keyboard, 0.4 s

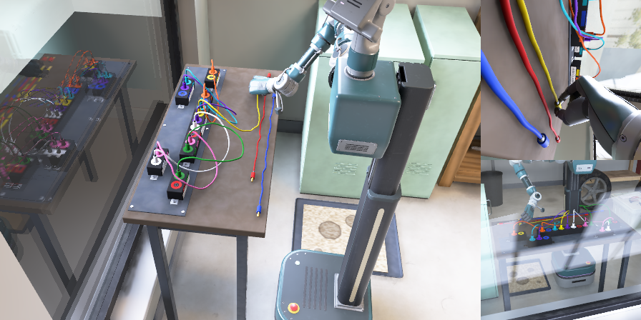R 79 1108 1600, 2 64 76, -100 -4 6, 0, tips 14 37 123, 16 60 126, 7 44 66, -10 40 59, -21 40 53. Base. Camera 1120, 0 69 73, 100 0 0

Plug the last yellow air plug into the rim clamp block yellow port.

> a3 r31 w1 k1 e2 j1 thumb 0 -2 2 index 0 2 1 middle 0 0 -2 ring 0 1 -1 little -1 1 -2
